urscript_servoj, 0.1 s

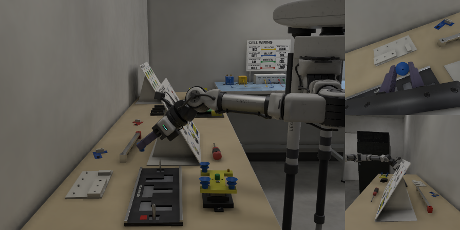R joints -41 90 90 111 114 44 -30, 801 -252 124, 50 -60 -63, -77 -64 -1, 28. Torso joints 632. Base. Camera 1382 601 436, -62 -76 -21, -77 64 -2
servoj([-0.7109, 1.5655, 1.5630, 1.9423, 1.9866, 0.7617, -0.5244])
rq_move(190)
set_torso([0.632])
set_base([0.000, 0.000, 0.0000])

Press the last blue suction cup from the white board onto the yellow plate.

servoj([-0.8613, 1.5675, 1.5628, 2.0616, 1.9269, 0.7480, -0.4568])
rq_move(255)
set_torso([0.631])
